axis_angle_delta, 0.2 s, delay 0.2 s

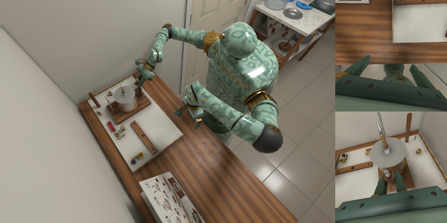R 576 -228 168, 70 18 -69, 26 -97 0, 21. L 400 139 247, -1 0 -100, 1 -100 0, 110. Base. Camera 642 466 1004, -17 -46 -87, -92 38 -2

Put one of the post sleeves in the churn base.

right position: 0.0 0.0 -0.7; gripper: 0.0
left position: 0.0 0.0 0.0
base: 0.0 0.0 0.0
